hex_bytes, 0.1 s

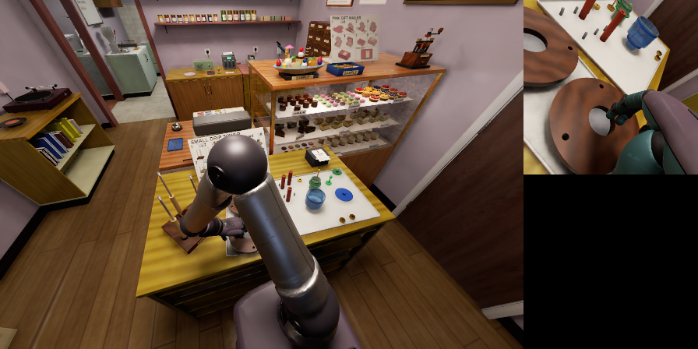R -112 690 354, 4 100 2, 89 -5 46, 74, tips 15 2 125, 24 91 126, 6 92 125, -10 40 66, -21 39 59. Base. Camera 774, 0 70 72, 100 0 0

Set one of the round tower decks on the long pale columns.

807802848800800800395800800800800800800800800800800800800800800800800800800
